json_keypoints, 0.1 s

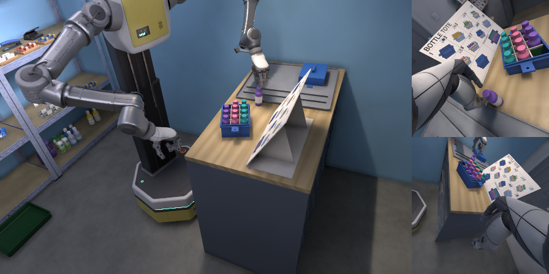R 550 -326 957, 0 0 -100, 34 94 0, 31, tips 13 18 134, 16 83 135, 7 47 80, -11 44 71. L 517 315 948, 0 0 -100, -89 45 0, 16, tips 15 -28 135, 16 -73 136, 7 -47 80, -11 -43 71. Base. Camera 1291 -803 1700, -58 53 -62, 73 68 -11
{"right": {"points": [549.9, -325.4, 1077.2, 541.2, -349.8, 957.3, 558.6, -301.8, 957.2], "thumb": [13.2, 18.0, 134.1], "index": [16.4, 83.4, 135.0], "middle": [6.9, 47.1, 79.9], "ring": [-10.8, 43.5, 71.0]}, "left": {"points": [517.1, 314.5, 1067.8, 501.1, 323.1, 947.9, 533.2, 306.7, 947.8], "thumb": [14.8, -28.0, 134.7], "index": [16.4, -73.5, 135.6], "middle": [7.2, -47.0, 80.4], "ring": [-11.3, -43.3, 71.0]}, "base": [0.0, 0.0, 0.000]}

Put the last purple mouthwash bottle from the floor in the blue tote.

{"right": {"points": [550.1, -325.3, 1077.2, 541.5, -349.6, 957.2, 558.9, -301.6, 957.1], "thumb": [13.0, 17.9, 134.1], "middle": [6.9, 47.2, 79.6], "ring": [-10.8, 43.9, 70.8]}, "left": {"points": [516.9, 313.7, 1058.1, 500.7, 322.5, 938.1, 533.2, 305.9, 938.0], "thumb": [14.3, -27.7, 134.7], "index": [16.4, -73.3, 135.9], "middle": [7.1, -47.0, 80.5], "ring": [-11.3, -43.3, 71.1]}}
